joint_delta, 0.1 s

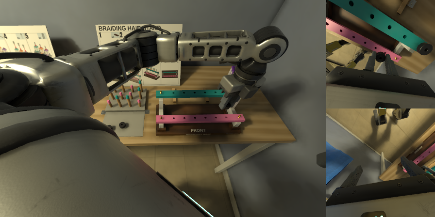R joints 107 56 -80 132 -66 101 -101, 295 -187 292, 0 0 -100, 0 100 0, 110. L joints 78 16 -77 86 78 -99 121, 460 31 150, -1 1 -100, 80 -60 -1, 26. Torso joints 466. Base. Head 37 53. Camera 100 45 492, 49 37 -79, 60 -80 0

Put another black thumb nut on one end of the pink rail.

R500500500500501500500500 L510407495364482519458474 B500500500
